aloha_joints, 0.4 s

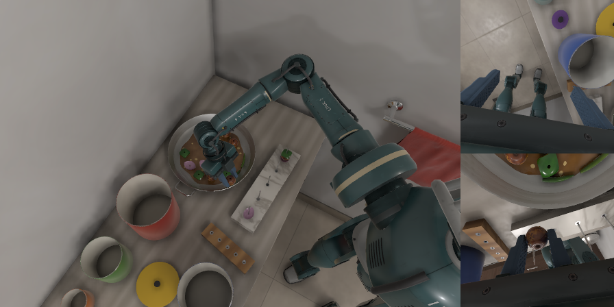R joints 32 94 -52 99 -66 79 -115, 301 -451 123, -18 37 -91, -90 -43 1, 32. L joints 98 9 -82 76 96 -101 69, 480 -12 302, 0 0 -100, 0 -100 0, 110. Torso joints 479. Base. Camera 474 -89 1083, -20 -41 -89, -91 42 1
[1.712, 0.149, -1.427, 1.331, 1.670, -1.765, 1.203, 1.00, 0.560, 1.643, -0.909, 1.733, -1.159, 1.386, -2.007, 0.29, 0.479, 0.000, 0.000, 0.000]

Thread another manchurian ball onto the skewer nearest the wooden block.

[1.713, 0.149, -1.426, 1.332, 1.670, -1.764, 1.204, 1.00, 0.605, 1.575, -0.830, 1.918, -1.223, 1.468, -1.829, 0.28, 0.480, 0.000, 0.000, 0.000]
